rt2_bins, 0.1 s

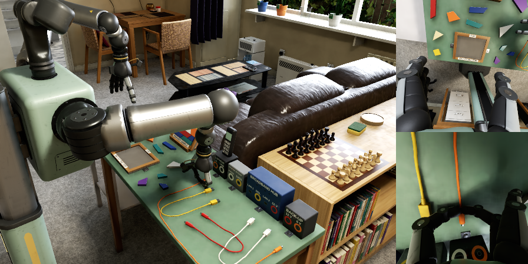R 528 -119 4, 1 12 -99, 8 99 12, 0, tips 0 -11 129, 23 92 138, 0 6 131, -23 92 138. L 414 255 299, 0 0 -100, 0 -100 0, 126, tips 0 76 145, 23 -74 147, 0 -74 147, -23 -74 147. Base. Camera -177 -974 857, 55 68 -49, 78 -63 0

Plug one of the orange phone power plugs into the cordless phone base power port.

0 128 128 131 128 128 128 255 128 129 128 128 127 129 128 127 127 128 127 129 128 128 128 128 128 128 0 128 128 128 128 128 128 128 128 128 128 128 128 128 128 128
